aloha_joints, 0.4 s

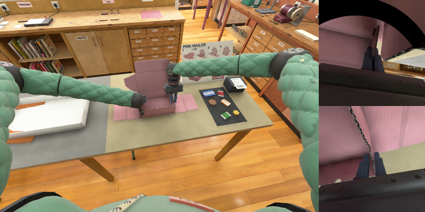R joints 83 26 -110 87 99 -79 48, 751 -66 70, -32 -7 -94, 20 -98 0, 14. L joints 79 41 -116 111 20 -71 -71, 769 178 56, 69 14 -71, -20 98 0, 2. Torso joints 818. Base. Head 2 50. Camera 142 6 752, 63 2 -77, 4 -100 0
[1.372, 0.711, -2.018, 1.942, 0.341, -1.240, -1.238, 0.02, 1.448, 0.448, -1.918, 1.511, 1.732, -1.380, 0.829, 0.13, 0.818, 0.000, 0.000, 0.000, 0.039, 0.873]

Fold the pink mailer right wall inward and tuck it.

[1.363, 0.710, -2.023, 1.944, 0.295, -1.254, -1.217, 0.00, 1.453, 0.452, -1.916, 1.524, 1.724, -1.375, 0.842, 0.23, 0.818, 0.000, 0.000, 0.000, 0.039, 0.873]
